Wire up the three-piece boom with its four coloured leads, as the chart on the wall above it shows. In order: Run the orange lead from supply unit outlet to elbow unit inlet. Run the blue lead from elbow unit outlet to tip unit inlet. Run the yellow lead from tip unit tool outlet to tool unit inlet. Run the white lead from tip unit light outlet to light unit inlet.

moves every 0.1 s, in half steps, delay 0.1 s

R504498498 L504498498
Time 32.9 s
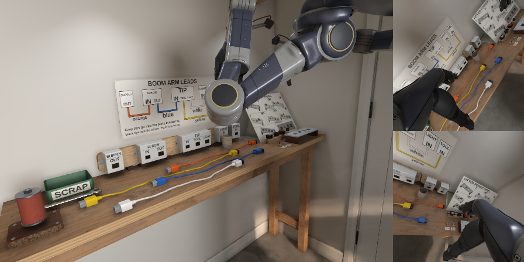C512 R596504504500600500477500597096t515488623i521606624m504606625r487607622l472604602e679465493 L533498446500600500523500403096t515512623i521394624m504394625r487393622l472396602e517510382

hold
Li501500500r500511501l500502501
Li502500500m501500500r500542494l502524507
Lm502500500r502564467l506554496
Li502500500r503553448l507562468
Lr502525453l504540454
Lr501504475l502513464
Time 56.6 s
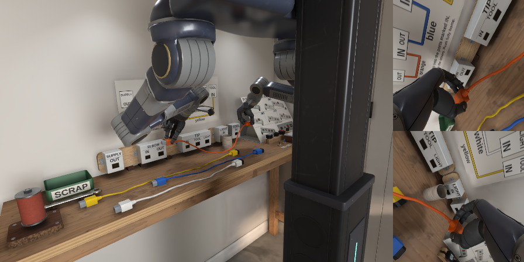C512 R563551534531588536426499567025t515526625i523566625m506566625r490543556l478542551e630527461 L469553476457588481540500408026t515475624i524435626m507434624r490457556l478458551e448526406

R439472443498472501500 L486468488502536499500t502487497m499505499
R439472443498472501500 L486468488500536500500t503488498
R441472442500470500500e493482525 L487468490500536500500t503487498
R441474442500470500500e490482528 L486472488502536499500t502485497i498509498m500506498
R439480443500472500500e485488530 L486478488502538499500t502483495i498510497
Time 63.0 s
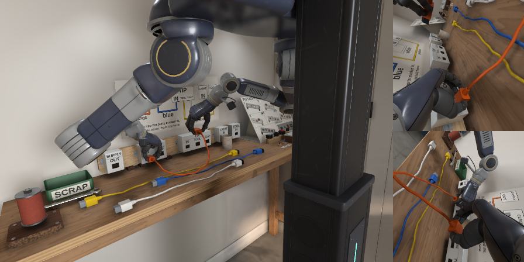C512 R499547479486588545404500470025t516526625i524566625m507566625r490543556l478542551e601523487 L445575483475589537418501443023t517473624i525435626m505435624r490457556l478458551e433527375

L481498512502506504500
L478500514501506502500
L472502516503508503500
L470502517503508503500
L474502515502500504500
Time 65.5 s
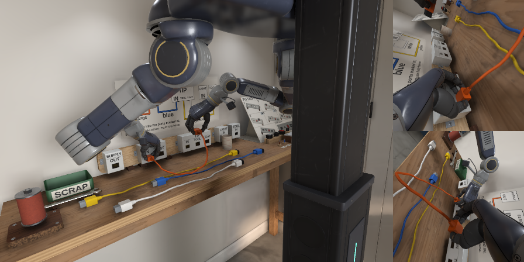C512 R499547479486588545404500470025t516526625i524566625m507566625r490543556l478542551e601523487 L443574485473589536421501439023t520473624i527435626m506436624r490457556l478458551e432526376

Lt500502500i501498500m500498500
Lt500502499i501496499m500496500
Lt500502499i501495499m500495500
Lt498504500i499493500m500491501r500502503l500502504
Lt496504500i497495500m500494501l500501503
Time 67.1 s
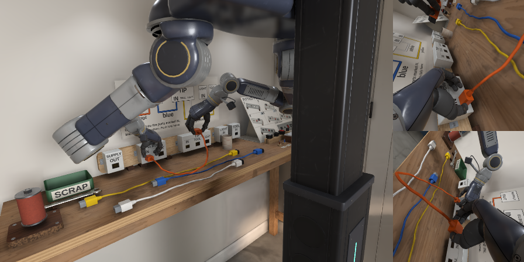C512 R499547480486588545404500470025t516526625i524566625m506566625r490543556l478542551e601523487 L445570483473589536421500439038t516480624i523427626m507427625r490459565l479461559e431525375

R490498496 L520438455500496500500e481476465
R476498490500498500500 L510442441500494500500e486482452
R460496487500494500500 L496450430500490500500
R444494485500492500500 L479460420500484500500
R429494482501492502500 L466468414500480500500
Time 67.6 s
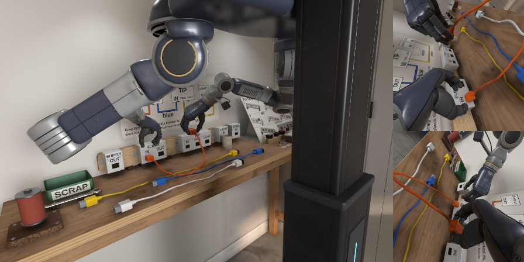C512 R490546477485588544406501467025t516526625i524566625m506566625r490543556l478542551e591522491 L446554465469589534426500432038t516480624i523427626m507427625r490459565l479461559e428521357

R422494481501490502500t501514496m500494497 L461474412500480500500e512496415
R422494481501490502500t501516496m500493497 L456476412498480501500
R422494479499490503500t501518495i498491498m500492497e423480509 L455474413498478501500
R423494476498490501500t501519495 L455474415500478500500
R426498473501488502500 L451478419500478500500
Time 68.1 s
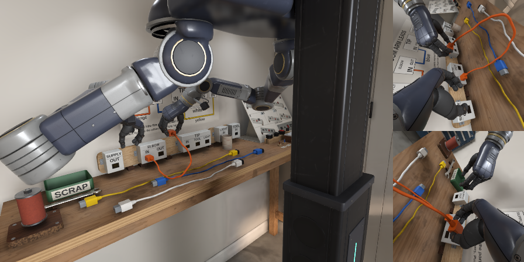C512 R469545473481589542409500459025t516526624i523566626m506566625r490543556l478542551e573519494 L434547443463589528440500420038t516480624i523427626m507427625r490459565l479461559e432520337

R427504470501488502500 L445480421498476501500e533492434
R429508465499490503500 L438482426498476501500e531488444
R430510458499490503500 L434482430500476500500e530490453
R429512456501488502500 L430484432500476500500e529492460
R431514455501488502500 L428484433500476500500e525492466
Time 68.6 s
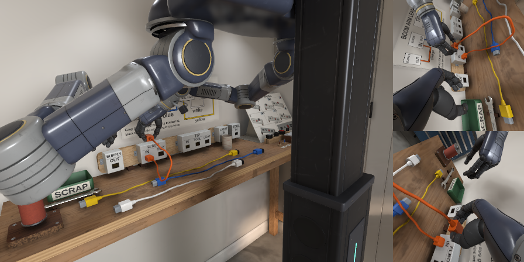C512 R446548461476588540414500448025t515526624i523566626m506566625r490543556l478542551e548515489 L414542419458589518462501408038t516480624i523427626m507427625r490459565l479461559e444518317

R433516454499488503500 L428484433499476503500e521490472
R434514456499488503500 L431484434499476503500e519490477
R440512460499490503500 L438484441500478500500e514490481
R451510466499492503500 L449488452500482500500e508492488
R467506477501494502500 L464492465499486503500e504496494
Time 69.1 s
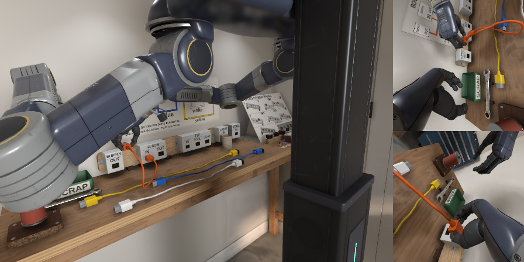C512 R429552451472589537419499441025t515526624i523566626m506566625r490543556l478542551e535513482 L397538403455589510481501402038t516480624i523427626m507427625r490459565l479461559e449516311

R479502487501496502500 L480494478499492503500e501496497
R492500492t501515496i500492498m500493498 L493494490500496500500
Rt501513497i500493498m500494498 L500496496500498500500
L502498499
hold
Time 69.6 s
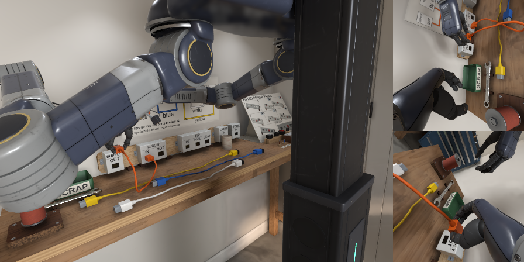C512 R424552448470588536421499439025t515526625i524566626m507566625r490543556l478542551e530512478 L392537399454589507486500401038t516480624i523427626m507427625r490459565l479461559e450516310

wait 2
R504500500 L504498500
R505500502 L505496502
hold
L504498500
hold
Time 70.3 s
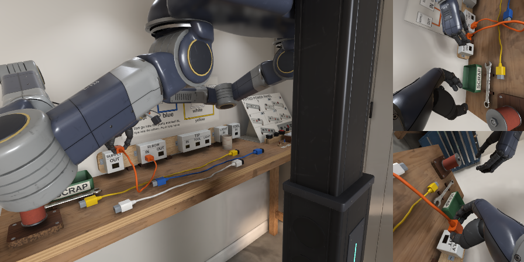C512 R424553448470588536421499439025t515526625i524566626m507566625r490543556l478542551e530513478 L392537399454588507486500401038t516480624i523427626m507427625r490459565l479461559e449516310

hold
R500512504
R498530510
R493548514497500499500
R490560517
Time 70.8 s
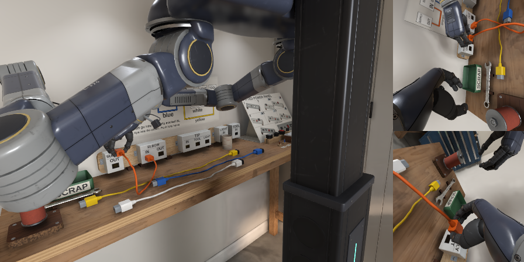C512 R423558450471589536421499439025t515526625i524566626m507566625r490543556l478542551e530514477 L392537399454588507486500401038t516480624i523427626m507427625r490459565l479461559e450516310

R489566520498500501500
R489562520e496516484
R491544519t501514496
R492526517t502516496i499492498m499493497
R494514511498502501500t502514496i499493498
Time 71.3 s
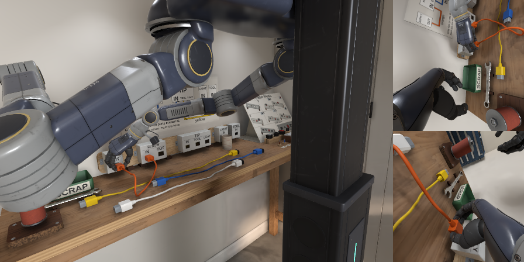C512 R420573455471589535421498439025t515526624i524566626m507566625r490543556l478542551e529519473 L392537399454589507486500401038t516480624i523427626m507427625r490459565l479461559e450516310

R497506508t501513497m500494498
R499500503
Ri499494499
hold
hold
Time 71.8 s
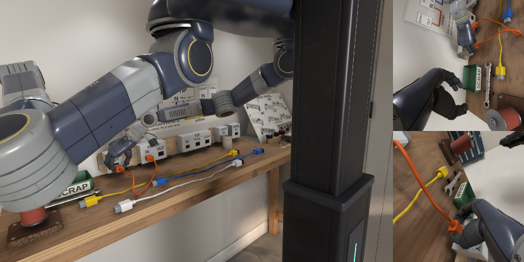C512 R418575456471589534420498440025t515526624i524566626m507566625r490543556l478542551e528520472 L392537399454588507486500401038t516480624i523427626m507427625r490459565l479461559e450516310

R502498504503500503500
R500498506507500506500
R500500504
R500498504503500501500
R498498505
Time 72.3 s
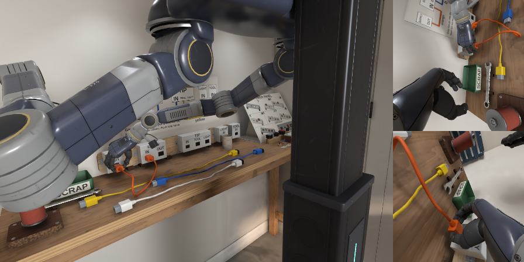C512 R418575458469588537420498440025t515526624i524566626m507566625r490543556l478542551e528520472 L392537399454588507486500401038t516480624i523427626m507427625r490459565l479461559e450516310

R499498507
R497498508500498500500
R498498510
Rt502514497i499493498
Rt501516496i499492498m499493497
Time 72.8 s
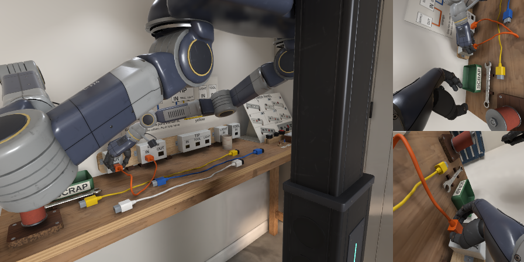C512 R416575459469588537421498439025t516526624i524566626m507566625r490543556l478542551e527519471 L392537399454588507486500401038t516480624i523427626m507427625r490459565l479461559e450516310

Rt501517495i498491497m499492496
Rt501518495i498490497m499491496
Rt501522493i498488496m499489496
R502498506t503535486i498481494m499483493r499500501
R501496508501498502500t504542480i497477492m499480491
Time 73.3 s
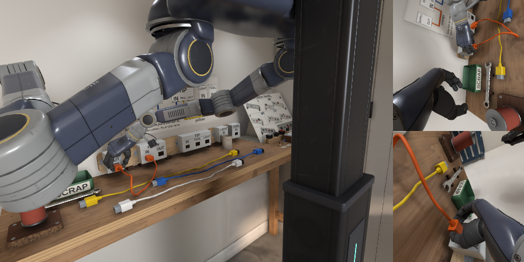C512 R416575459469588537421498439024t517527624i524566626m506566625r490543556l478542551e527519471 L392537399454588507486500401038t516480624i523427626m507427625r490459565l479461559e449516310

R500498511501496502500t504542479i497477491m499479490
R500498515501496502500t504542479r500501499
R496498521503496501500i497476491
R496498526503494501500t503542480
R495498528503494501500
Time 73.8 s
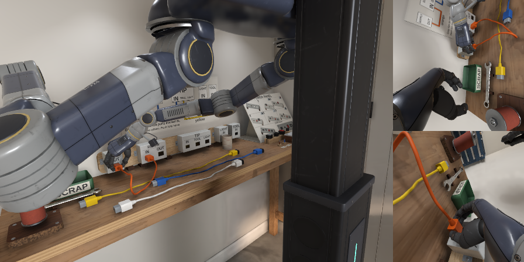C512 R416575461467587536424498435023t518528624i525566626m508566625r490543556l478542551e527519471 L392537399454588507486500401038t516480624i523427626m507427625r490459565l479461559e449516310

R494500533503494501500
R494500537503492503500
R492500543503494503500
R494502542
R497502540503506503500
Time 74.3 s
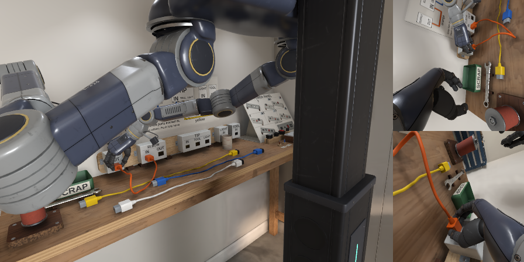C512 R414574463464587533430498429023t523530624i526568626m508566625r490543556l478542551e525519469 L393537398454588507486501401038t516480624i523427626m507427625r490459565l479461559e449516310

R497502540503502503500
R497502540503498503500
R496502536503504501500
R494502533503512501500
R496502526503514501500
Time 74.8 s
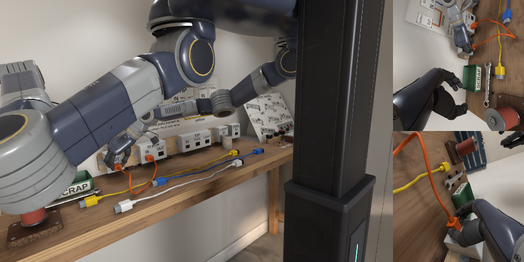C512 R414574463464587533430498428022t524531624i527570626m508567625r490543556l478542551e525519469 L393537399454588507486501401038t516480624i523427626m507427625r490459565l479461559e449516310

R498502516501512502500
R501502508501514502500e499494507
R501502502500514500500e500488506
R502502504500510500500
R502500504t502540479i495475491m498479491
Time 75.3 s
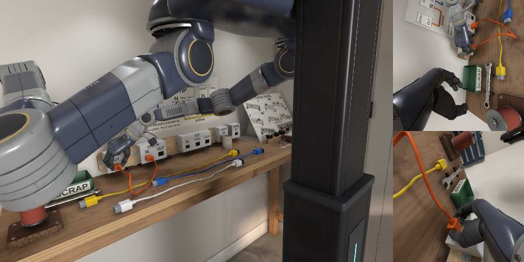C512 R415575462467588536424498436023t520529624i526568626m508567625r490543556l478542551e526518470 L392537400454588507486500401038t516480624i523427626m507427625r490459565l479461559e449516310

hold
hold
R502500499500506500500
R500500496500510500500
Rt503542478i494477491
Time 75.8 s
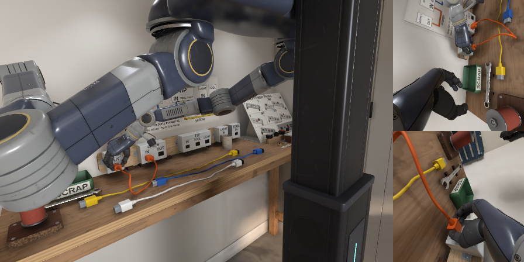C512 R415575462468587537421498438023t519528624i526567626m508566625r490543556l478542551e526518471 L392537399454588507486500401038t516480624i523427626m507427625r490459565l479461559e449516310

R500500500t503533486i496483494m498484494
R501500502t501512497i499495499m499495499
R501500502500500500500t501500500i502501500m500501500
Rt501499500i501503500m501503500
Rt500498500i501504500m501504500
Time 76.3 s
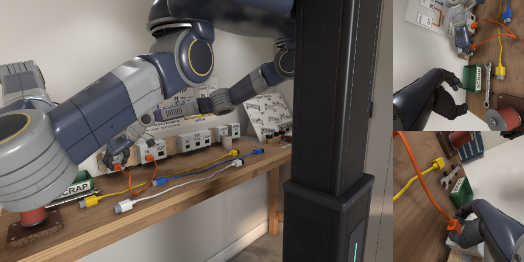C512 R414575462469587537421498439028t519525625i526568626m508568625r490543556l478542551e525517470 L392537399454588507486500401038t516480624i523427626m507427625r490459565l479461559e449516310

Rt500498499i500505500m500505500
R504498498t498494499i499506499m499506500r500498503l501498502
Rt496495499i498503499m499502500r500499503l501497503
Rt496497500i498501500m499501500r500498507l500499504
Rt498500500r500499504l500499503
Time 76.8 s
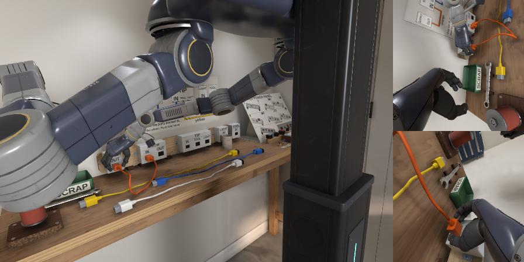C512 R414575462469588537420498439039t517520624i525573625m507573625r490542559l479539553e525517470 L392537399454588507486500401038t516480624i523427626m507427625r490459565l479461559e450516310

Rl500500502
Rt500501501r500500502l500500502
Ri499500500r500500502l501500502
Rr500500502
Rr500500502l501500502
hold
R506490498l500500502
R508482494r500499501
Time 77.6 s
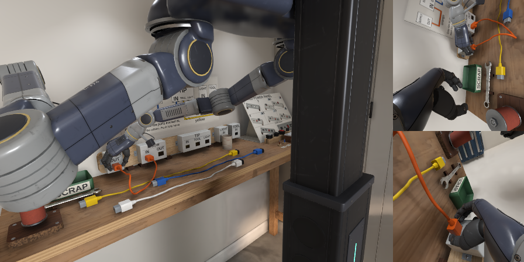C512 R414575462469588537420498439038t516520625i523573626m507573625r490541565l479539558e526517471 L392537399454588507486500401038t516480624i523427626m507427625r490459565l479461559e450516310

R513468486
R519454479
R530442474500502500500 L507498501
R542438471500504500500t499497500i500503500m499503501 L510500504500498500500t499503500i500497500m500496500
R558446482499510498500 L517502510500496500500
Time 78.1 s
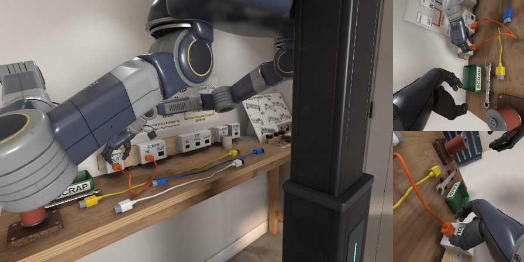C512 R419563457469587538420498440038t516520625i523573626m507573625r490540566l479539560e530514477 L393537400454589507486500401038t516480624i523427626m507427625r490459565l479461559e450516310

R571460498499518498500e540494538 L529502516500494500500
R585476516499524498500m500501500e553504538 L538504523501490502500t500501500
R593488530499528498500e564516534 L544506527501488502500
R596494538500530500500e568522528 L547508530500486500500
R600498540499532498500e568524523 L549510529500486500500
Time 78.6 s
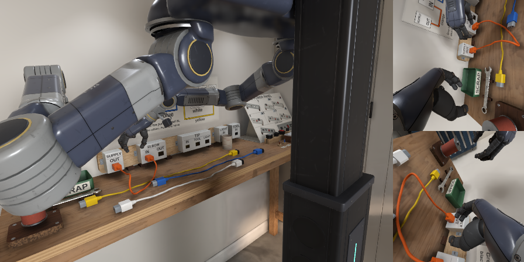C512 R438555459477588542411498455043t515518625i524576626m506576626r490540566l479539560e542516486 L400539404453588503494501400044t515482624i523424626m507423625r490459565l479461559e450517310

R600500540499532498500e569524519 L549508529500488500500
R598498541501532497500 L547508530500488500500
R598498541501532497500 L547508530500486500500
R598498541499532498500 L548508527500486500500e478506531
R600498540499532498500 L549508529500488500500e476508536
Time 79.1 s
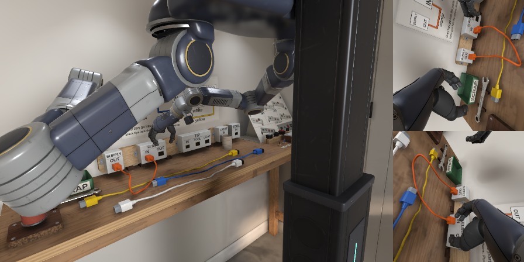C512 R466554471490588547401497484043t515518625i524576626m506576626r490540566l479539560e563523490 L413542413453588497507501400044t515482624i523424626m507423625r490459565l479461559e447521316

R600498540499532498500 L549508529500486500500
R598500541498532496500e574512495 L549508529500486500500
R599500543500532496500e573506493 L547508530500488500500
R599498543501532497500e577508487 L547508530500488500500
R600498540499530498500e578508480 L547508528500486500500
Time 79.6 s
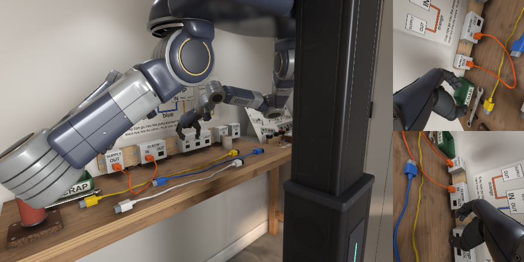C512 R496554483506588547401498517043t515518625i524576626m506576626r490540566l479539560e589528488 L427545422454589491521501402044t515482624i523424626m507423625r490459565l479461559e439526331

R600500540498530496500e579506475 L547508528500486500500
R599498543499532498500e579500471 L549508529498486501500
R599498543499532498500 L547508530498486501500
R598498541499532498500 L547508530500488500500
R597498539501532497500 L547508528500488500500
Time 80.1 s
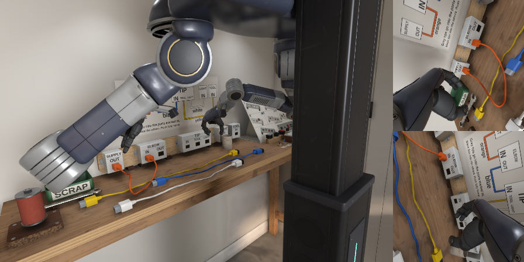C512 R521553494519588543410498543043t515518625i524576626m506576626r490540566l479539560e608528481 L439547429456588485533500406044t515482624i523424626m507423625r490459565l479461559e434529349

R595496540501532497500 L547510528500486500500
R596496542499530498500e565484453 L545510529500486500500e505506583
R598496541499530498500e561482450 L545508529500488500500
R598496541499532498500e554486447 L547508528500488500500e511498578
R593498541500530500500e545488448 L547510528500488500500e491462582
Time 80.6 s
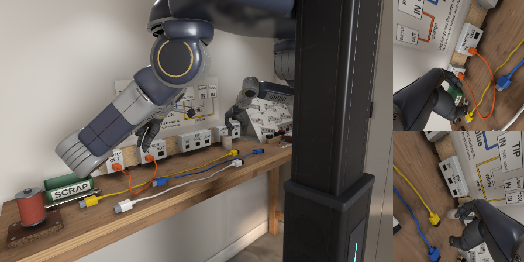C512 R551552507533588534429500570043t515518625i524576626m506576626r490540566l479539560e630525463 L453550438459589479545500411044t515482624i523424626m507423625r490459565l479461559e436532375

R582508535500528500500 L541518524500488500500e483448572
R571520529501524497500 L532530519500490500500e495462554
R550540520501516497500 L523546512500494500500e505492528
R531554511500510500500 L514560507500496500500e510514504
R514560503e504510474 L507564501e511522489
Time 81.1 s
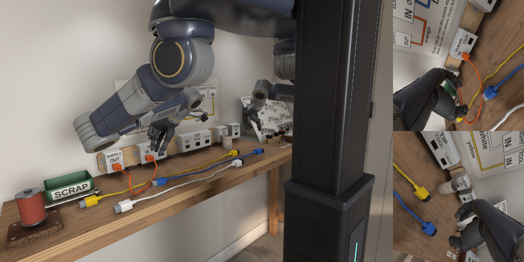C512 R570557515540588526445500583043t515518625i524576626m506576626r490540566l479539560e636525453 L462557444460588475553500415044t515482624i523424626m507423625r490459565l479461559e435524388

R504560498e507492497 L501560497e506520484
R499546498e508484509 L499546498e503514486
R499528498e504488509 L501528497e502508490
R498512496e502494506 L501512497
hold
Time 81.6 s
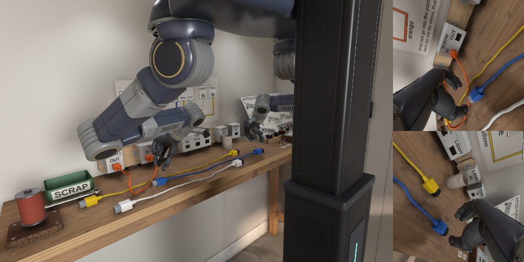C512 R571571516540588525446500584043t515518625i523576626m506576626r490540566l479539560e638524451 L463571445460588475554500416044t515482624i523424626m507423625r490459565l479461559e437529385

hold
R501498497
hold
L499500498
R499498498
hold
R498498496
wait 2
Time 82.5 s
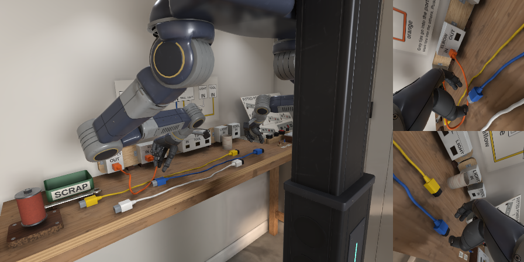C512 R571572515540588525446500584043t515518625i524576626m506576626r490540566l479539560e638523451 L463572445460588475554500416044t515482624i523424626m507423625r490459565l479461559e437529385

hold
R501510497e503488507 L500510496
R504524498e504478516 L500524496
R504536498e506478519 L499536498
R502542499e504482520 L500540500
R502540499501500502500e498484520 L499538498502500499500
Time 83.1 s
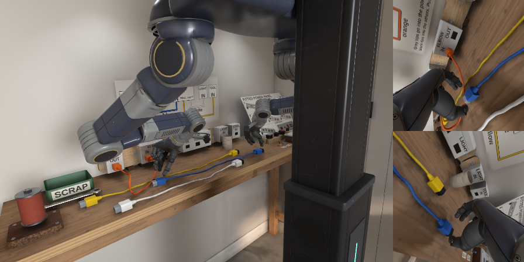C512 R572578516540588525446500584043t515518625i524576626m506576626r490540566l479539560e639519455 L463578445460588474554500416044t515482624i523424626m507423625r490459565l479461559e438531384

R501534497e498484520 L501534497
R500524496e497494514 L501526497
R498516496t500506500i500495500m500495500 L499518498t500495500i500505500m500504500
R499508498i500494500m500494500 L496508502
R501504497t500507500 L495502504t500495500i500505500m500505500
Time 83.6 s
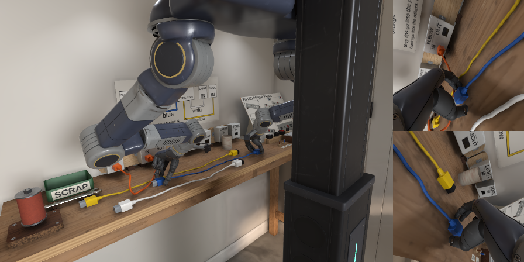C512 R572585516539588526446499584039t515520625i523575626m506574626r490540566l479539560e639518458 L462585445461589475554501416040t515480624i523426626m507425625r490459565l479461559e439533383

Rt500506500i501494500m500494500 Lt500496500i500506500m500505500
Rt500506500i501493500m500494500 Lt500496500i501505500
Rt500506500m500494500 Lt500496500i501505500m500504500
Rt500501499i500492499m500499499 Lt500496500i500506500m500504500
Ri500491499 Lt500495500i500507499m500505500
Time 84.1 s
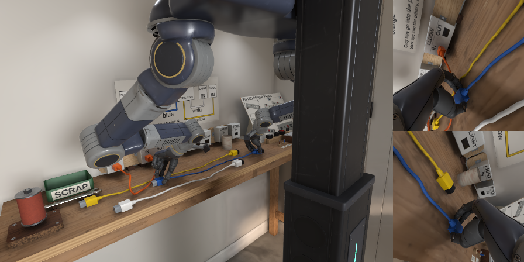C512 R572585516539588526446498584029t515526625i524571626m506568626r490540566l479539560e639518457 L462585446460589476554501416029t515475625i524430626m507431625r490459565l479461559e439533383

Ri500492499 Lt500501500i500507499m500499500
R502502495t500506499i500497499m500497499 Lt500495499i500504499m500502499
R502494495t501513497i500495498m500494498r500501498l500500498 L504494498t501488497i499506498m499504498r500500498l500499498
R500482496t502519495i499493497m500492497r500500497l501500497 L507482501t502481495i499508498m499508498r500500497
R498462496t502517496i499493498m500492498 L511462506t502483496m499507498l501500497
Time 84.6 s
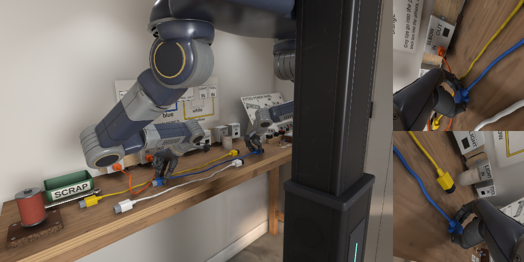C512 R572585516539588526446499584026t515526624i524567626m506567625r490540566l478539559e639518457 L462585446461589475554500416027t515475625i524434626m507433625r490459565l479461559e439533383

R497446493t501514497i499494499m500493498r500500497l501501497 L517446508t501487497i499507499m500505499r500500497l501500498
R494432492t501513497r500500497 L520434511i499507498m500505498r500500497l501500498e503482538
R493424494l500500498 L521426515l500500498e504476546
R491426495500496500500i499493498r500500497l500500498 L523426519500504500500r500500497l500500498e506476545
R489432494500492500500 L522434521500508500500
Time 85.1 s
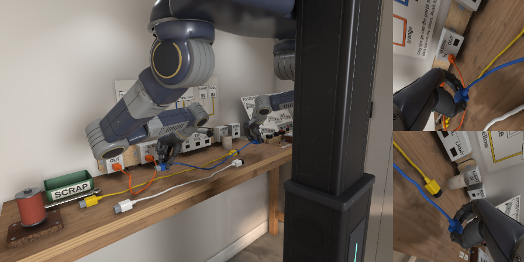C512 R570567515539588526446499584025t515527624i524567626m507567625r490540561l479540555e641509460 L467568450461589475554500416025t515473625i524433626m506433625r490459560l479460555e440528394

R487442495499486498500r500501497l500501498 L522444527500516500500r500499497l500499498
R482454494500480500500 L520454533500522500500
R479464496500476500500 L520464537500528500500
R478468499500472500500r500501498l500501498e508456503 L520470542500532500500r499499498l500499498
R476470499500470500500e508452503 L520472542501534502500
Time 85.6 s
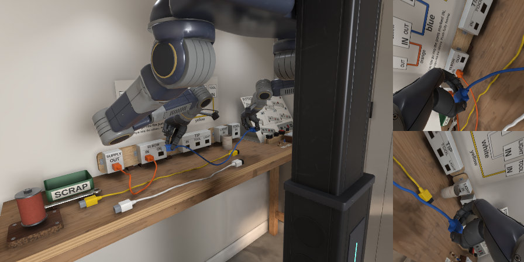C512 R566555514535588531434500575025t515527624i524567625m507567625r490541558l478541553e642501462 L473555459457588482538500408025t515473625i524433626m506433625r490459557l479460553e441522401

R478472499500470500500t501514497m499493498e508456499 L520472542502536499500t501486496m500506498
R478472499501470502500t501516495i499492498m499492497r499501499e505458496 L520472542502536499500t502485496i499508498r500499499
R478472499501470502500t502518495m499491497r499502499e504452498 L517474541502534499500t502483495i499509498m500507498
R480476498500470500500t502519495i499491498 L519478540502534499500t502482495m500508498
R480482498500468500500 L521482539502534499500
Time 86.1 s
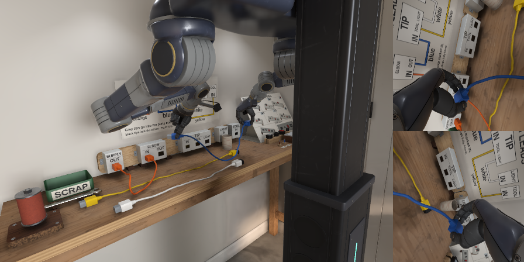C512 R559547515523588541413500550025t515527624i524567625m506567625r490543556l478542551e644485462 L479547473453588499502500400025t515473624i524433626m507433625r490457556l478459551e439515405

R480486498500468500500 L523488538502536499500i499510497m499508497e494482502
R481494495500470500500 L524498536502536499500e493486499
R482498493500470500500 L522504532502534499500
R482502493500470500500 L524510531500534500500
R482502493500470500500 L525510533500534500500
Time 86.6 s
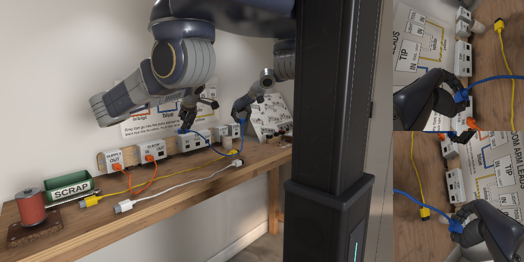C512 R554545515512588545403501525025t515527625i524567626m506567625r490543556l478542551e643475462 L485546484455588514472501404025t515473624i524434626m506433625r490457556l478459551e438512405

R484502494500470500500e483462511 L525510533502534499500
R484502494501470502500e492486508 L524510531501536497500
R482502494501470502500e498510510 L524510531499536498500
R482502494500470500500e504532509 L525510533500534500500
R482502493500470500500e508552508 L525510533502534499500
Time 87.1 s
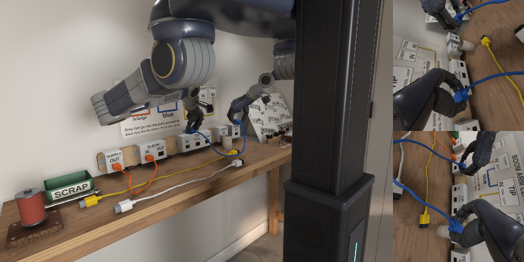C512 R548546514498588547400500496025t515527625i524567626m506567625r490543556l478542551e640468464 L492549494462588527441500419025t515473624i524434626m506433625r490457556l478459551e439510407

R483500492500472500500e504556509 L522508527502530499500
R487500495500476500500e503548507 L516504523502526499500
R490500496500482500500t501516496i499492498m500493498e496532510 L511504515502518499500
R493500494500490500500t501514496i499493498 L508502508502512499500
R496498495500496500500t501513496m500494498 Lt502485496i499508498m500506498
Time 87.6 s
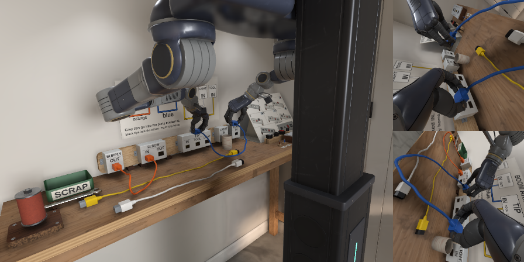C512 R544546514487588545404500472025t515527625i524567626m506567625r490543556l478542551e641481466 L498552503471588538422501438025t515473624i524434626m506433625r490457556l478459551e441509410

L501498497t502488497i499507498m500505498
hold
hold
Lt502487497
hold
